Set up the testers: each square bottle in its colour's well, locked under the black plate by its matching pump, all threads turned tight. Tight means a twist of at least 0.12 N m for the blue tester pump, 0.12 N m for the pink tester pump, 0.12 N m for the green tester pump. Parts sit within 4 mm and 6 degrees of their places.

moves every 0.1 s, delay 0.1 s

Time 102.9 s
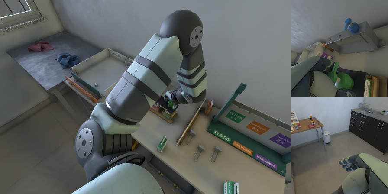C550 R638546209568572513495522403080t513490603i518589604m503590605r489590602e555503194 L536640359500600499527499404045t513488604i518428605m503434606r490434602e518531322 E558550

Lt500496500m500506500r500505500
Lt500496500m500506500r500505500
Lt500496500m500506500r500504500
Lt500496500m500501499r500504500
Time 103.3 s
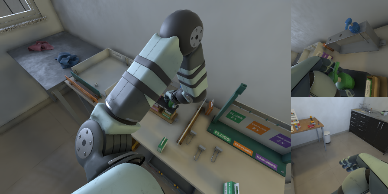C550 R638546208568572513495522403080t513490603i518589604m503590605r489590602e556503194 L536640359500600499527499404037t513484604i518428605m503441606r490440602e519531322 E558550

L499500499t500496500r500504500
Lt500501500i500501500m500502499r500499500
Lt500495499i500504500m500505499
Lt501492498i500506500m501506499
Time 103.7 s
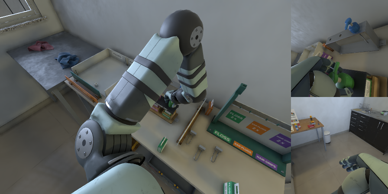C550 R638546208568572513495522403080t513490603i518589604m503590605r489590602e556503194 L536640359500600499527499404033t513481605i518428605m503442605r490443602e519531322 E558550

hold
Lt500491498i500504500m501506499r500501500
Li500503500r500502500
Lm500508498
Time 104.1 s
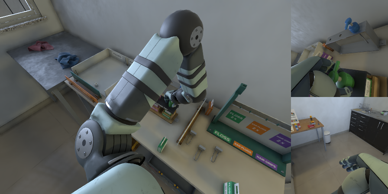C550 R638546209568572513495522403080t513490603i518589604m503590605r489590602e556503194 L536640359500600499527499404027t513478604i518435605m504442606r490443602e519531322 E558550

L499499499500513500500t500492499i500503500r500502500
L500500499500536500500t500491498m500509497
L499500498499548499500t499490498i500503500r500502500
L499500498499546499500t499488497i500503499m501510497e461491520
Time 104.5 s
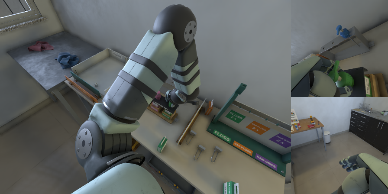C550 R638546209568572513495522403080t513490603i518589604m503590605r489590602e555503194 L536640359499600499485499401025t514478604i518437605m503443606r490445602e510528326 E558550

L499500499500543499500t499487497i500504499m501511497
L500500499500541500500t499487496
L500500498500541500500t499485496
L500500498499541500500t499483495i499505499m501512496
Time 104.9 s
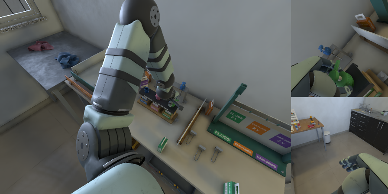C550 R638546209568572513495522403080t513490603i518589604m503590605r489590602e556503194 L536640359499600500437499423024t514477604i518438605m503443606r490446602e497527333 E558550

L500500498499546499500t499482494i499506499
L500500498500554499500t499481494i500507499m501513496
L500500498500559499500m501513495
L499500498500560500500
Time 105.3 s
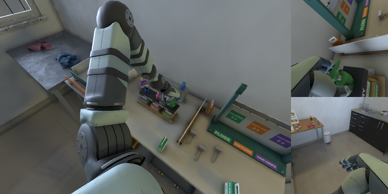C550 R638546209568572513495522403080t513490603i518589604m503590605r489590602e556503194 L536641359500600500401500483023t514477604i518438605m503443606r490446602e481531340 E558550

L499500498500559500500
L500500498500559500500
L499500498500559500500
L499500498499559500500
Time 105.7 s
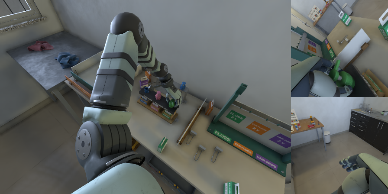C550 R638546208568572513495522403080t513490603i518589604m503590605r489590602e556503194 L536641359500600501432499573023t514477604i518438605m503444606r490446602e491541343 E558550

L499500498499559500500
L499500498500558500500t498483495i499506499m501512496
L500500498500540500500t499492498i500503499m500505498
Lt500501500i501500500m500501500
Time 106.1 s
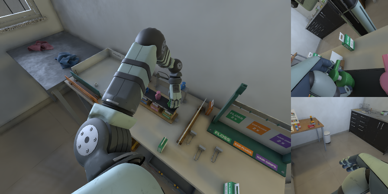C550 R638546208568572513495522403080t513490603i518589604m503590605r489590602e555503194 L536641359500600501502499600024t514477604i518438605m503443606r490446602e505549342 E558550

Li500499500m500499500r500499500
hold
L498500498500494500500t500499500i500498500m500499500r500498500
L499500498500487500500t500501500i500497500m500498500r500497500
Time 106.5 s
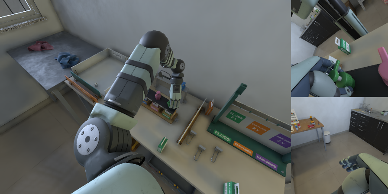C550 R638546208568572513495522403080t513490603i518589604m503590605r489590602e556503194 L536641359501600501501499600027t514479604i518437605m503442606r490444602e506549342 E558550

L500499499500477500500t500506500i500494500m500493499r500493500
L500499498500468500500t499511499i500491500m501489498r500489500
L499498498500457500500t499513500i500489500m501488499r500487500
L499498499500447501500t499510500i500491500m501491500r500488500
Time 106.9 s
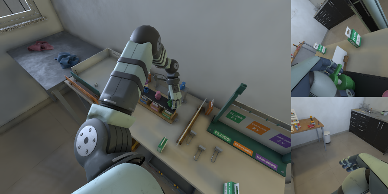C550 R638546208568572513495522403080t513490603i518589604m503590605r489590602e555503194 L535641359500600500456500590046t513489604i518428605m503432605r490434602e496545343 E558550

L499499499500443501500m500495500r500493500e463479499
L499499498501442500500i499499500
L499499498501442500500i499501500
L500499498501441500500i500503500
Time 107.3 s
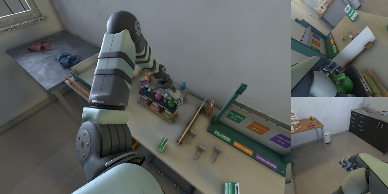C550 R638546208568572513495522403080t513490603i518589604m503590605r489590602e556503194 L536641359500600500406500535057t512494604i518423605m503427605r490427602e485538343 E558550

L501499498501441501500i500503500
L501499498501442501500
L501499498501448500500e522489489
L501499499501455500500i500501500e528493490
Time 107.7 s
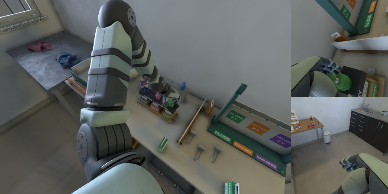C550 R638546209568572513495522403080t513490603i518589604m503590605r489590602e556503194 L536641358499600499416499445056t512495604i518426605m503427605r490427602e485529338 E558550

L501499500501459500500
L500499500501460500500
L500499499501460500500
L500499499500458500500t500499500i500502500m500501500r500501500
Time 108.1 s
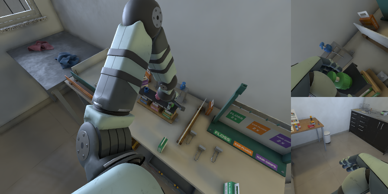C550 R638546209568572513495522403080t513490603i518589604m503590605r489590602e556503194 L536641358499600500455499411055t512495604i518427605m503427605r490427602e498527332 E558550

L500499501500452500500t500495500i500505500m500505500r500505500
L499499503501447501500i500506500
L499499502501461500500t500495500i500505500m500505500r500505500
L499499501501483500500t500495500i500505500m500505500r500505500
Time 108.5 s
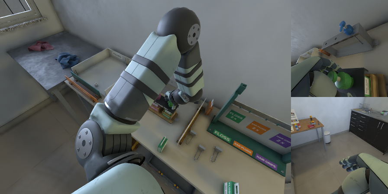C550 R638546209568572513495522403080t513490603i518589604m503590605r489590602e555503194 L536641359500600499526499403046t513490604i518433605m503432605r490432602e519531322 E558550

Li500505500m500505500r500505500
Lt500496500i500505500m500505500r500505500
Lt500496500i500505500m500505500r500505500
Lt500496500i500505500m500505500r500505500
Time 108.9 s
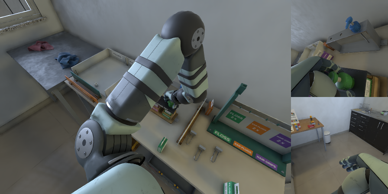C550 R638546208568572513495522403080t513490603i518589604m503590605r489590602e556503194 L536641359499600499529500404035t513485604i518438605m503438605r490438602e520532322 E558550

Lt500496500i501500500m500505500r500505500
Lt500496500i500499500m500505500r500505500
Lt500496500m500505500r500505500
Lt500496500m500500499r500505500
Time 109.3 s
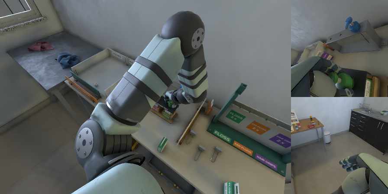C550 R638546209568572513495522403080t513490603i518589604m503590605r489590602e555503194 L536641359499600499529500404029t513482605i518439605m503442605r490443602e519532322 E558550

Lt500499500m500501500r500502500
Lt500493498i500504499m500503499r500501500
Lt501487497i500508499m500506499
Lt501482495i500511498m500508498
Lt501487497i500507499m500506498
Lt501487496i499508498m501508497r500501500
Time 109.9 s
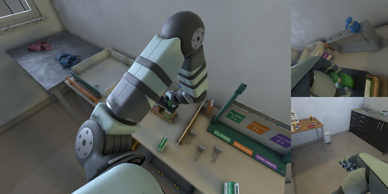C550 R638546208568572513495522403080t513490603i518589604m503590605r489590602e556503194 L536641359499600499529500404024t513478604i518441605m503443605r490447602e520532322 E558550

hold
Lm501507498
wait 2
L500499499500517499500
L500500498499541499500e474491515
L499500498499550499500e465489519
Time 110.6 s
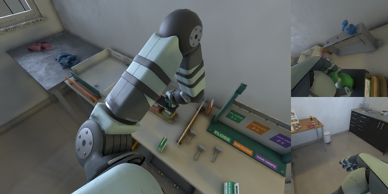C550 R638546209568572513495522403080t513490603i518589604m503590605r489590602e555503194 L536641359499600499501499400024t513479604i517441605m503443605r490447602e514529324 E558550

L498500498500546499500t500486497
L499500498500542500500t500483495i500509498m500508497
L500500498500541500500t500481494i500511497
L500500498499541500500t500480494
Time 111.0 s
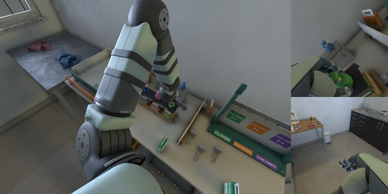C550 R638546209568572513495522403080t513490603i518589604m503590605r489590602e556503194 L536641359499600500447500415024t514478604i517441605m503443605r490447602e502527331 E558550

L499500498499542500500m501508497
L499500498500548500500
L500500498500555499500
L500499498500559499500
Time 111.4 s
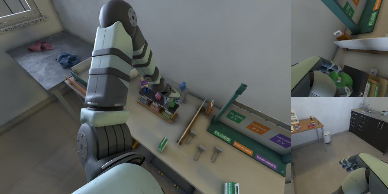C550 R638546209568572513495522403080t513490603i518589604m503590605r489590602e556503194 L536641359499600500406499466024t513478604i518441605m503443605r490447602e483531339 E558550

L499499498500560499500
L499500499500560500500
L500500499500559500500
L499500498499559500500
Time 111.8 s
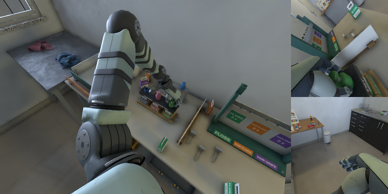C550 R638546209568572513495522403080t513490603i518589604m503590605r489590602e556503194 L536641359500600501414499551024t513478604i518441605m503443605r490447602e485537343 E558550

L499499498499559500500
L499500498500558500500
L499500498500555499500t499484496i500509498m500507498
L499499497499536500500t500494499i500503500m500503500
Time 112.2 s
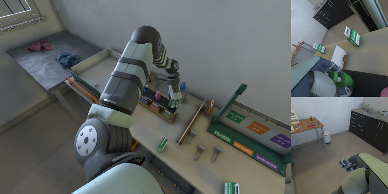C550 R638546208568572513495522403080t513490603i518589604m503590605r489590602e556503194 L536641359501600501493499600024t513478604i518441605m503443605r490447602e504549342 E558550

Lt500501500i500499500m500499500
L498499497500500500500r500499500
Li500499500r500498500
L499500497500498500500t500500499i500499500m500499500
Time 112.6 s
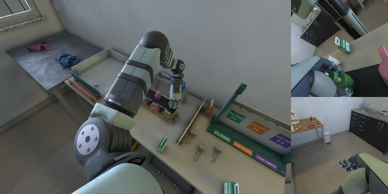C550 R638546208568572513495522403080t513490603i518589604m503590605r489590602e555503194 L535641359501600500504499600027t513481604i518440605m503442605r490447602e506550342 E558550

L500500498500496500500t500502500i500497500m500497500r500497500
L500499498500492500500t500507500i500494500m500493500r500492500
L500499498500488500500t500511500i500490500m500490500r500488500
L499499498500485500500t500515500i500488500m500489500r500487500
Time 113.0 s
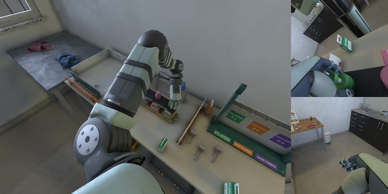C550 R638546208568572513495522403080t513490603i518589604m503590605r489590602e555503194 L536641358501600500495500600036t513485604i518436605m503437605r490441602e505549342 E558550

L499499498500484500500t500509500m500491500r500488500
L499499498500482500500t500504500i500496500
L500499498500479500500i499500500
L501498499501465501500t500499500i500501500
